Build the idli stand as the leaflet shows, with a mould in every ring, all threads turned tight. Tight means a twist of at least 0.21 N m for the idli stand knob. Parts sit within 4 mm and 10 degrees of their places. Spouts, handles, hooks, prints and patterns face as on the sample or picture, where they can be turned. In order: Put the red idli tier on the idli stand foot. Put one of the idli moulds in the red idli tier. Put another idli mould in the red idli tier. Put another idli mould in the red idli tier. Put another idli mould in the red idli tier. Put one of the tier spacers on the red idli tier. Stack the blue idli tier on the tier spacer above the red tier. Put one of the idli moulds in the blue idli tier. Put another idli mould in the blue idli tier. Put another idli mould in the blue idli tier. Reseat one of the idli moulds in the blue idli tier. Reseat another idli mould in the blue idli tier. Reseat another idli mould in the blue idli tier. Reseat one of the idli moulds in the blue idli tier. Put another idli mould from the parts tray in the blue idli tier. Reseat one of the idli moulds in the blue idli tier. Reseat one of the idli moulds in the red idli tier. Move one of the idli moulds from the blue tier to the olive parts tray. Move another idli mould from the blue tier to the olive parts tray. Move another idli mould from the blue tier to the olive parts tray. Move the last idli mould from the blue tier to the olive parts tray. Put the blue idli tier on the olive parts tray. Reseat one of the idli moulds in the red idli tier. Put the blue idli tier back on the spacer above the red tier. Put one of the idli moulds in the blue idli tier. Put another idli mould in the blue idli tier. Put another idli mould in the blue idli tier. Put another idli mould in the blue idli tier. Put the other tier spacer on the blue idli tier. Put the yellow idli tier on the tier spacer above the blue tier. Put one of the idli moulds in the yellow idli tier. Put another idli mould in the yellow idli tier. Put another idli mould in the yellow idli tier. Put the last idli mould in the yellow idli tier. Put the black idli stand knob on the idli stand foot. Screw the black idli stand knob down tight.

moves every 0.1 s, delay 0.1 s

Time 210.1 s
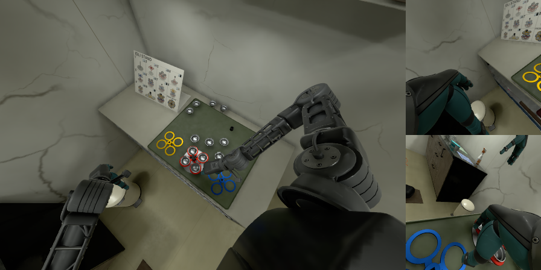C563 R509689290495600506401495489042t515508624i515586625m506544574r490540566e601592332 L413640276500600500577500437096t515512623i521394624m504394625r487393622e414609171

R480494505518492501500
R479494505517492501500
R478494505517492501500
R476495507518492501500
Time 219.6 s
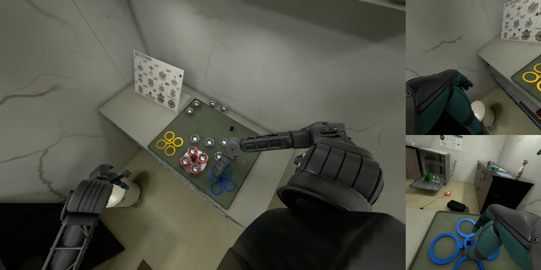C563 R526697282519594472417500444021t515521624i515572625m506543574r490540566e615613307 L413641276500600500577500437096t515512623i521394624m504394625r487393622e414610171

R500510500
R500506500t500504500i500496500
R500503500t500498500i500495500
hold
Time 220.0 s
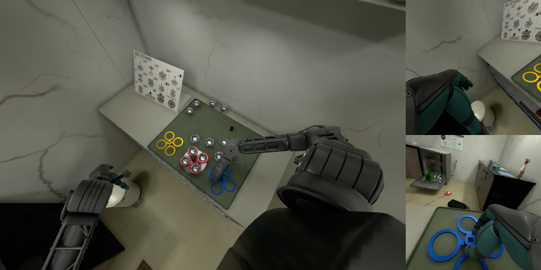C563 R527701282519594472418500443017t516524624i515569625m506543574r490540566e614615306 L413641276500600501577500437096t515512623i521394624m504394625r487393622e414609171

Rt499498500i500495500
Ri500495500
Ri500495500
Ri501495500
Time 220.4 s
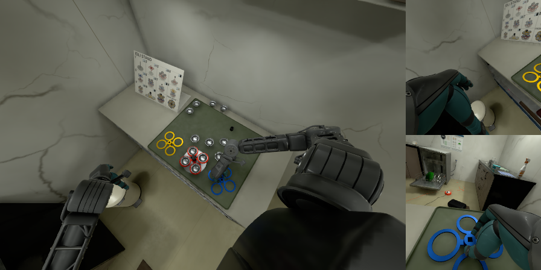C563 R526701282520594472418500443015t516523624i515564625m506543574r490540566e614615306 L413641276500600501577500437096t515512623i521394624m504394625r487393622e414610171

Rt499501500i500497499
Rt499508499i501492497m500500498r500500498
Rt500515497i502486495m500500497r500500497
Rt501517496i503484494m500500497
R501501499t500517496i503484494m500500497r500500497
R501499499m500500497r500500497
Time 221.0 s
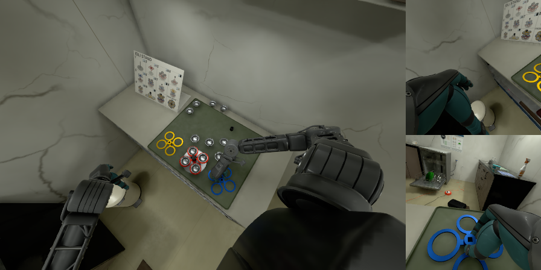C563 R526701282520594472418500443012t517525624i516561625m506543571r490540564e614615306 L413641276500600500577500437096t515512623i521394624m504394625r487393622e414610171

R501493499m500500497
R500485500t500513497i502486495m500500497r500500497
R499475501t501508499i501491498m500500497
R499467502t501506499i501493498m500500497r500501497
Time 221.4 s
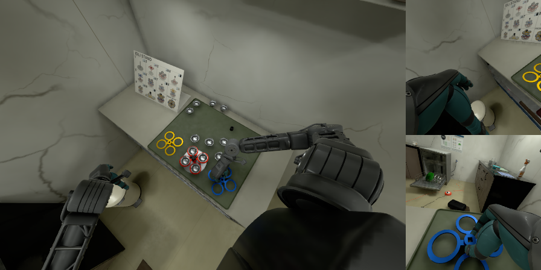C563 R526697282519594472418500443012t515525624i516561625m507544567r490540560e615614307 L413641276500600500577500437096t515512623i521394624m504394625r487393622e414610171

R498462502t501509498i501491497m500500497
R496461503t501511498i501490497r500501498
R493463504t501513497i501488496m500501498r500501498e502484511
R491465506t501514497i502487496
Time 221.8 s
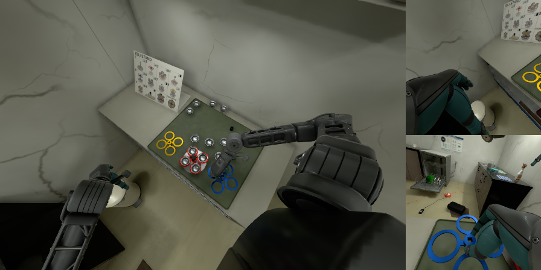C563 R525682283519594472418500443013t516525624i515561625m507544564r490542557e617605312 L413641276500600501577500437096t515512623i521394624m504394625r487393622e414609171

R489468508t502516496i503485495r500501499
R488470509i503484494
R486474510500501500500
R484477510
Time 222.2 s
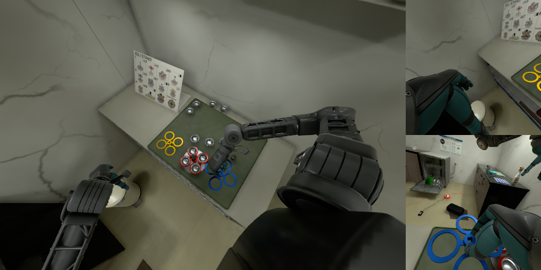C563 R521669286519594472418500443013t516525624i516560625m507545563r490543556e616601316 L413641276500600501577500437096t515512623i521394624m504394625r487393622e414610171

R482481513
R481484514
R479488515
R477491516
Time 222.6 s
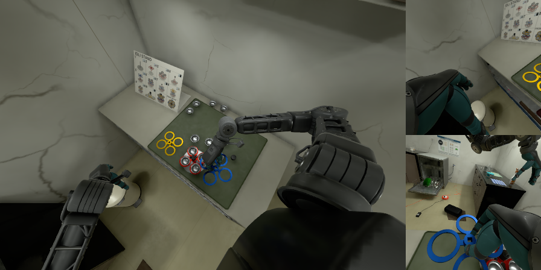C563 R514662291519594472417500444013t516525624i516560625m507545563r490543556e612603318 L413640276500600500577500437096t515512623i521394624m504394625r487393622e414610171

R471493520
R466494524
R461495527500501500500
R461497528
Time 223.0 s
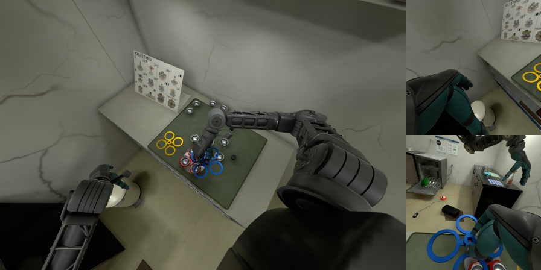C563 R502659300519594472417500444013t516525624i516560625m507545563r490543556e602612320 L413641276500600500577500437096t515512623i521394624m504394625r487393622e414609171

R465500525
R471504521
R480509514
R487512509
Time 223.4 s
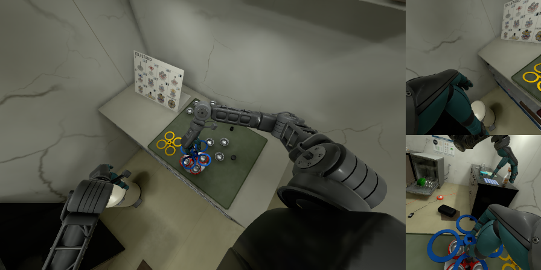C563 R488660309519594472417500445013t516525624i516560625m507545563r490543556e586619322 L413640276500600500577500437096t515512623i521394624m504394625r487393622e414610171

R494510504
hold
hold
Rt502517496i502485495
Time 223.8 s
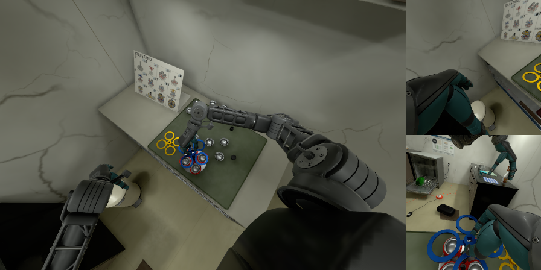C563 R486663311519594472417500445013t516525624i516560625m507545563r490543556e582621322 L413640276500600500577500437096t515512623i521394624m504394625r487393622e414610171

hold
R500502500
R499505501
R499509500
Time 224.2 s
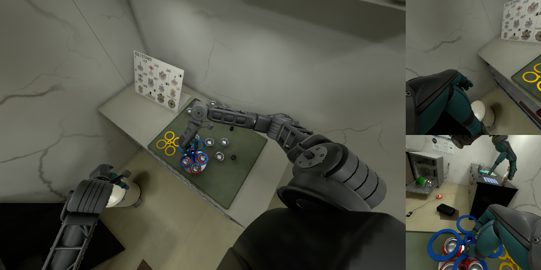C563 R486664311519594472417500445012t517526624i516561625m507545563r490543556e582621322 L413641276500600500577500437096t515512623i521394624m504394625r487393622e414610171

R499510500
R500511500
R500511501
R500513500
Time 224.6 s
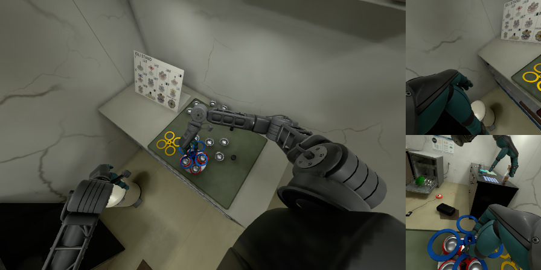C563 R486668311519594472417500445012t517526624i516561625m507545563r490543556e582622321 L413641276500600500577500437096t515512623i521394624m504394625r487393622e414610171

R500517500
R500521500
R500524500
R500522500
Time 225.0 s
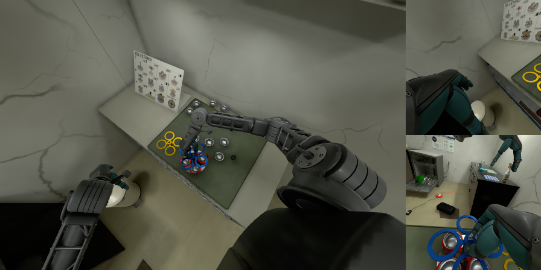C563 R486675311519594472417500445012t517526624i516561625m507545563r490543556e581624320 L413641276500600500577500437096t515512623i521394624m504394625r487393622e414610171

R500518500
R500511500t501508498i501492497
R500506500t499500500i500499500
Rt500498500i500502500
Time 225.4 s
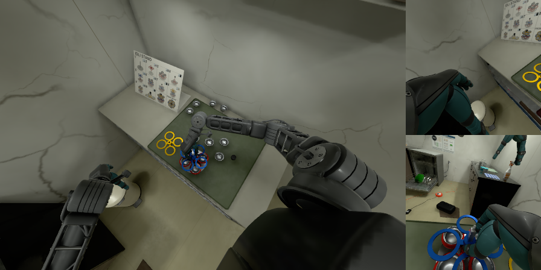C563 R486682311519594472417500445013t517525624i516561625m507545563r490543556e580626318 L413641276500600500577500437096t515512623i521394624m504394625r487393622e414610171

Rt500496500i500504500
Rt500494500i500510500m500500502r500499502
Rt499495500m500499505r500499505
Rt499500500i500505500m500500506r500499505
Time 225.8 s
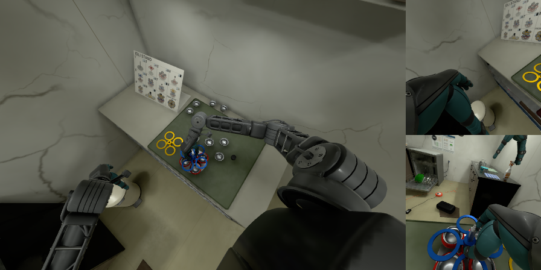C563 R486682311519594472417500445022t516520624i516569626m507544564r490542557e580626318 L413641276500600500577500437096t515512623i521394624m504394625r487393622e414610171

R500499500i499503500m500500506r500499506
R499494502t499502500m500500506r500499505
R498488504500501500500r500499504
R497486508501502500500
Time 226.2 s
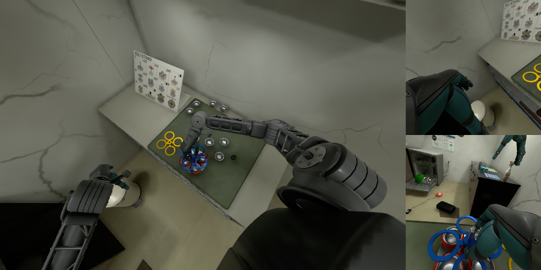C563 R485680311519594472417500445023t515521624i515573626m507544572r490541564e580626318 L413641276500600500577500437096t515512623i521394624m504394625r487393622e414609171

R498488510502503501500t500495500i500505500r500500501
R499492513503504501500t500487500i500513500
R500495517504505501500
R501499521505506502500
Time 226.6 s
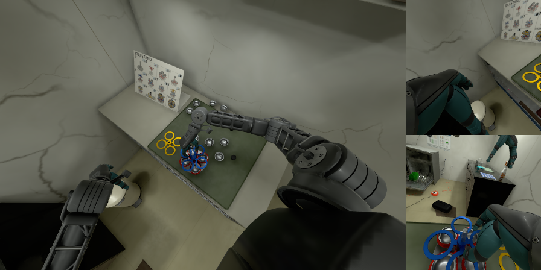C563 R485676316517595474414501449035t515513625i515582626m507544574r490540566e581624319 L413641276500600500577500437096t515512623i521394624m504394625r487393622e414610171

R501502524506507503500
R502506527507509503500
R502508531508511503500t500499500
R503511534509512503500
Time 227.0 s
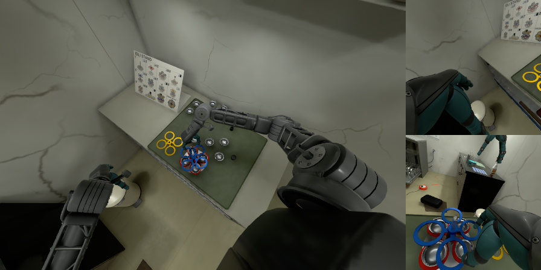C563 R485677326511598481409502459042t515508624i515586626m507544574r490540566e584622320 L413641276500600500577500437096t515512623i521394624m504394625r487393622e414610171

R504514535510513504500
R504516532510512504500
R504517528508510503500
R502516522507508502500
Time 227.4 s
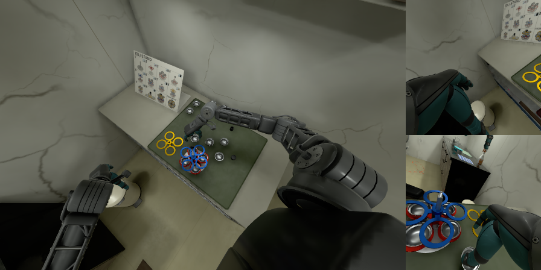C563 R486683340504600492403502475043t515507624i515586626m507544574r490540566e588622319 L413641276500600500577500437096t515512623i521394624m504394625r487393622e414610171

R502516517506507502500
R501516511504505502500
R501515508503504502500m500500501
R500510504
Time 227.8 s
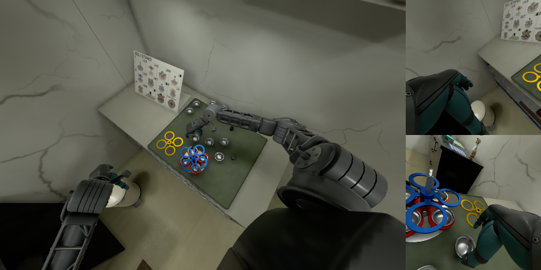C563 R486689347501600499401500483043t515507624i515586626m507544574r490540566e589623318 L413641276500600500577500437096t515512623i521394624m504394625r487393622e414610171

R500504501501501500500
hold
hold
hold
R500507500500500501500
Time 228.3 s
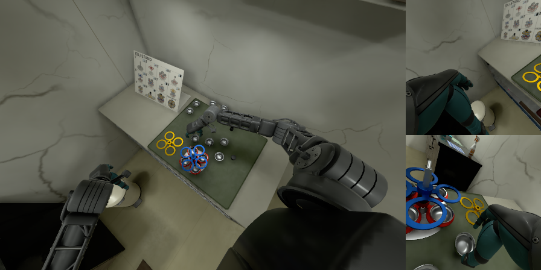C563 R486691347500600500401500485043t515507624i515586626m507544574r490540566e589624317 L413641276500600500577500437096t515512623i521394624m504394625r487393622e414610171

R500514500500500502500
R500517500
R500515500t500505500i500496500
R499510500
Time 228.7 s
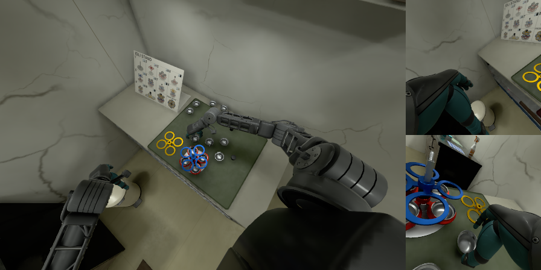C563 R486696347499600500401499485043t515507624i515586626m507544574r490540566e588625315 L413641276500600500577500437096t515512623i521394624m504394625r487393622e414610171

R500506500
R500502500t500504500i500496500
Ri500496500
Rt500503500i500495500
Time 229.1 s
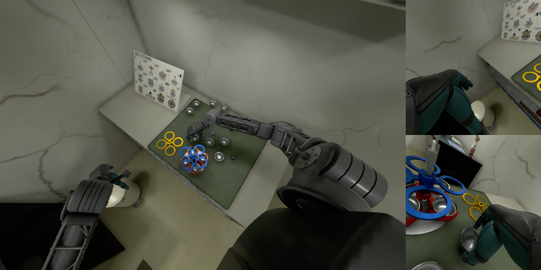C563 R486698347498600500401498485036t515512624i515581626m507544574r490540566e587626315 L413641276500600500577500437096t515512623i521394624m504394625r487393622e414610171

R500499500t500501500i500498500
R500494500t501507499i501492499m500500498r500500499
R500487500t501514498i502487498m500500497r500500497
R500478499t501516498i502485498m500500497
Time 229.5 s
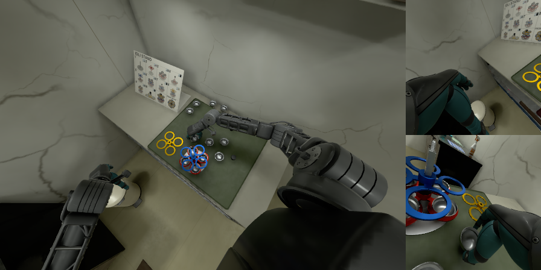C563 R486698347498600500401498485033t515513624i515579626m507544574r490540565e587626315 L413641276500600500577500437096t515512623i521394624m504394625r487393622e414610171

R500473498t501518498i502483498m500500497r500500497
R498472496i501483497m500500497r500500497
R497474494m500500497
R496476492m500500497r500501497
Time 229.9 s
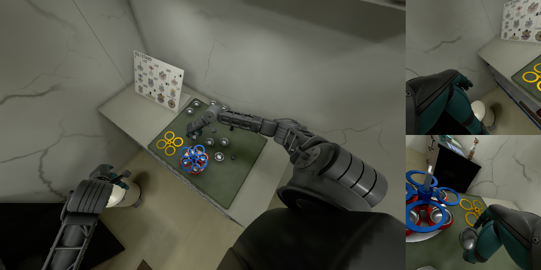C563 R486688346498600500401499485032t515514624i516578626m507544570r490541562e590623317 L413641276500600501577500437096t515512623i521394624m504394625r487393622e414610171

R497479490
R496482487m500500497r500501497
R494484484
R493487482m500500497r500501498
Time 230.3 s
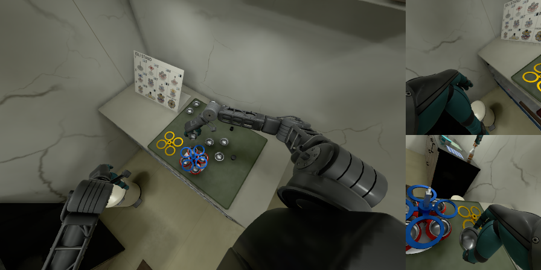C563 R485679342498600500401498485032t515514624i515578625m507544567r490542558e592621318 L413641276500600500577500437096t515512623i521394624m504394625r487393622e414610171

R492490479
R491493475
R489495470m500501499r500501499
R487496466
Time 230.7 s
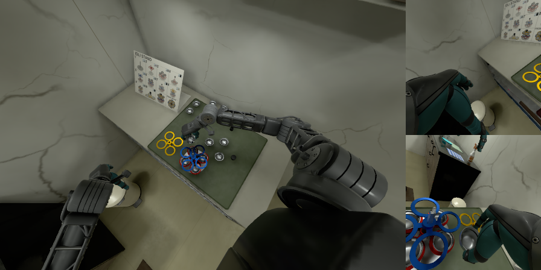C563 R481675334499600500401499485032t515514624i515578625m507544564r490543556e592621318 L413641276500600500577500437096t515512623i521394624m504394625r487393622e414610171

R486498463
R488502469
R491505478
R496504489
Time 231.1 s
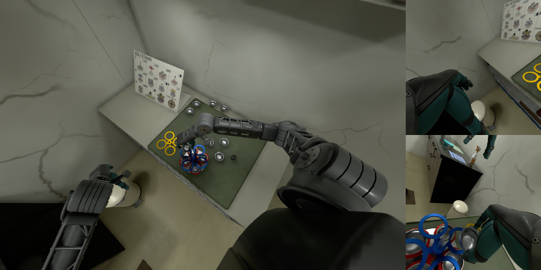C563 R476674321498600500401498485032t515514624i515578625m507545563r490543556e589625315 L413641276500600500577500437096t515512623i521394624m504394625r487393622e414610171

hold
hold
hold
R501506501
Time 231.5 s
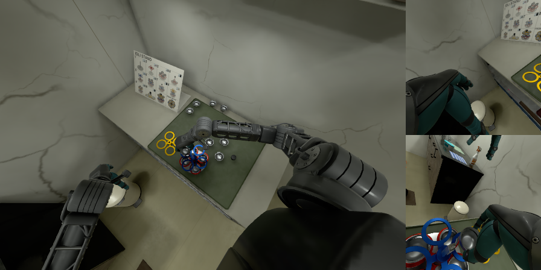C563 R475675318498600500401498485032t515514624i515578625m507545563r490543556e589626314 L413641276500600500577500437096t515512623i521394624m504394625r487393622e414609171

R502511502
R502514501
R500512501
R499511500
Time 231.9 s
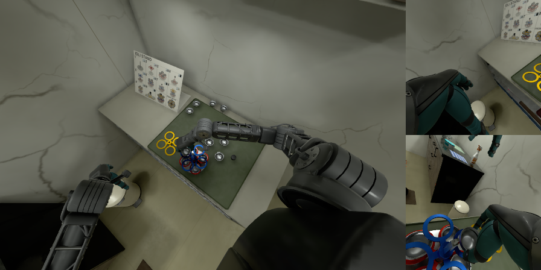C563 R476679318498600500401498485032t515514624i515578625m507545563r490543556e589627313 L413641276500600500577500437096t515512623i521394624m504394625r487393622e414610171

R500509501t500513498i501488498
R500505500t500504500i500496500
R500503500t500499500i500501500
Rt500497500i500503500
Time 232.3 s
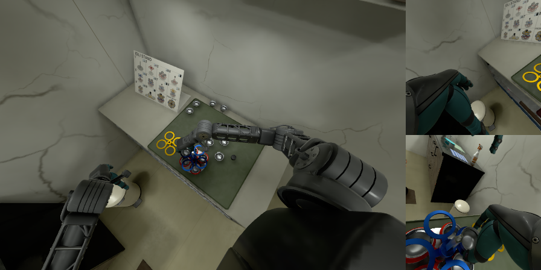C563 R476682318498600500401498485033t515514624i514579626m507545563r490543556e589628312 L413641276500600500577500437096t515512623i521394624m504394625r487393622e414610171

Rt500495500i500505500
Rt500494500i500506500m500499505r500498504
Ri500504500m500498507r500497506
Rt500499500m500498508r500498507
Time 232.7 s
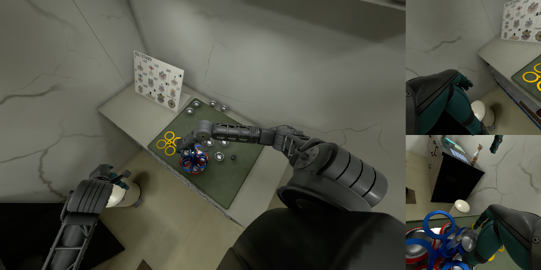C563 R476683318498600500401498485041t515508625i514585626m507544566r490542558e588628312 L413641276500600500577500437096t515512623i521394624m504394625r487393622e414610171

Rt500501500m500500506r500499506
Ri500499500r500500504
Rr500500503
R500496500t500499500i500501500m499500501
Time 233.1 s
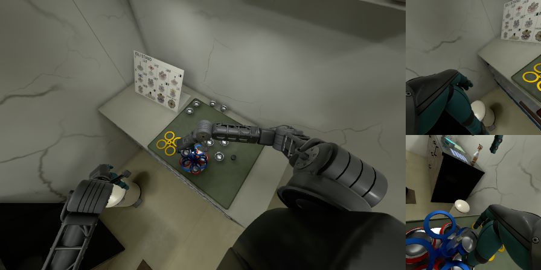C563 R476683318498600500401498485041t515508624i515585625m507543573r490540565e588628312 L413641276500600500577500437096t515512623i521394624m504394625r487393622e414610171

R501490500
R504486503m500500501
R510488507500501500500
R518492512500502500500e517491502
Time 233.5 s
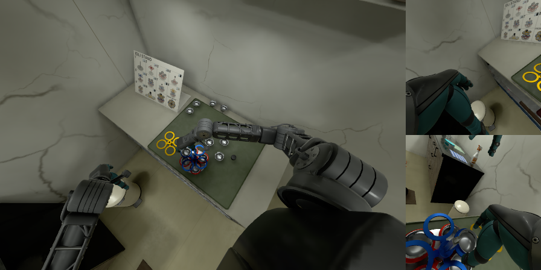C563 R477679319498600500401498485042t515508624i514586625m506543574r490540566e589627313 L413640276500600500577500437096t515512623i521394624m504394625r487393622e414610171

R526496516500503500500
R533498520500505500500
R539500524500506499500
R539502525500506499500
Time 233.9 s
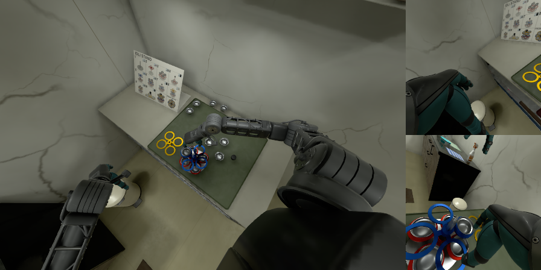C563 R488677326498600500400498490042t515507624i514586625m506544574r490540566e598621314 L413640276500600501577500437096t515512623i521394624m504394625r487393622e414609171

R535504523500505499500
R529506519500504499500
R526508516500504499500
R523511514500504500500
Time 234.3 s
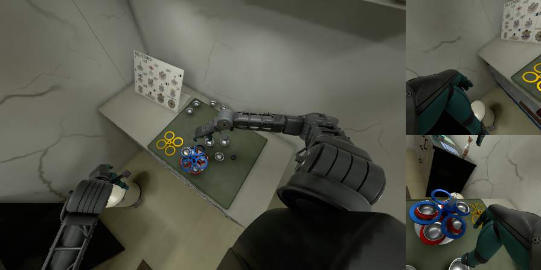C563 R501679334500600500400500497042t515507624i514586625m506544574r490540566e609611315 L413640276500600501577500437096t515512623i521394624m504394625r487393622e414609171

R520513512500504500500
R515514510
R512516508500502499500
R509518506500502499500
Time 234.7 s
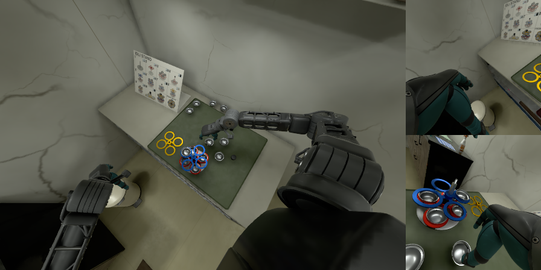C563 R508684339500600500400500501042t515507624i514586625m506544574r490540566e613607315 L413640276500600500577500437096t515512623i521394624m504394625r487393622e414609171

R506521503500502500500
R503517502500502500500
R502510501
R500502501
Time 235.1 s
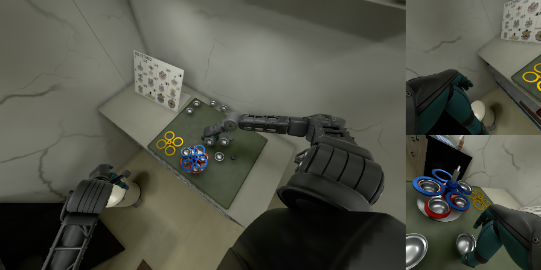C563 R511691340500600499400500504042t515507624i514586625m506544574r490540566e613609313 L413640276500600500577500437096t515512623i521394624m504394625r487393622e414609171

hold
hold
R498506500501500501500
R497512501501500502500
R498516500
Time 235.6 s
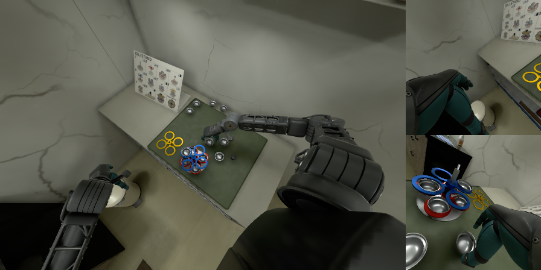C563 R511692341500600500400500504042t515507624i514586625m506544574r490540566e613610313 L413640276500600501577500437096t515512623i521394624m504394625r487393622e414609171

R499515500t500504500i500496500
R500511500
R500507500t500504500i500496500
Rt500504500i500495500
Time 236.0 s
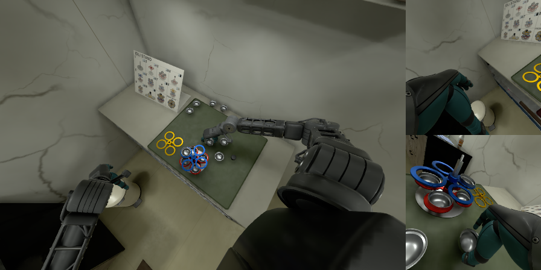C563 R510697341499600500400499504039t515510625i514583625m506544574r490540566e611614311 L413640276500600500577500437096t515512623i521394624m504394625r487393622e414609171

R500501500
Rt500503500i500495500
R500499500t501501500i501497500
R500494500t501507499i501492499m500500498r500500498
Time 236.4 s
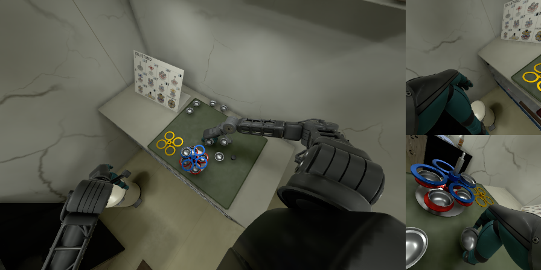C563 R510698341499600500400499504034t515512625i514579626m506544574r490540566e611614311 L413640276500600500577500437096t515512623i521394624m504394625r487393622e414609171

R500487500500499500500t501514498i502487498m500500497r500500497
R500479499500496500500t500516498i501485498m500500497
R499475498500493500500t500517498i501483498m500500497r500500497
R498473496500491500500m500500497r500500497e504484509
